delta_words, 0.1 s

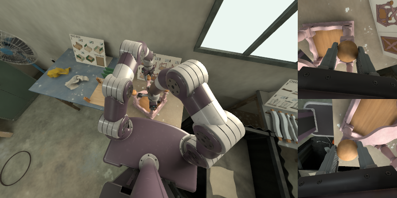R 28 685 289, 0 100 0, 2 0 100, 44. L -5 686 556, 0 100 -1, 79 0 61, 43. Base. Camera 1685, 0 89 45, 100 0 0

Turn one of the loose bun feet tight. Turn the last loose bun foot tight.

R right 0 cw 1 close 10 L right 0 cw 1 close 10 B500500500
